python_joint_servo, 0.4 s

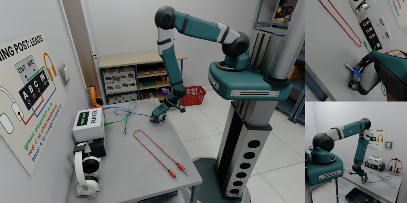R joints -6 63 135 -58 -25, 425 36 -2, 12 -24 -96, 90 43 0, 5, tips 18 32 105, 18 60 107, 6 44 72. Torso joints 809. Base. Camera 362 788 594, 10 -85 -51, -99 -9 -4
arm.servo_j([-0.100, 1.106, 2.350, -1.010, -0.432])
arm.gripper.move(0.005)
arm.move_thumb(0.018, 0.032, 0.105)
arm.move_index(0.018, 0.060, 0.107)
arm.move_middle(0.006, 0.044, 0.072)
torso.move(0.809)
base.move(0.000, 0.000, 0.000)

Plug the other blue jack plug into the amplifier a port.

arm.servo_j([-0.052, 1.096, 2.346, -0.947, 0.092])
arm.gripper.move(0.004)
arm.move_thumb(0.018, 0.032, 0.106)
arm.move_index(0.018, 0.058, 0.107)
arm.move_middle(0.006, 0.044, 0.068)
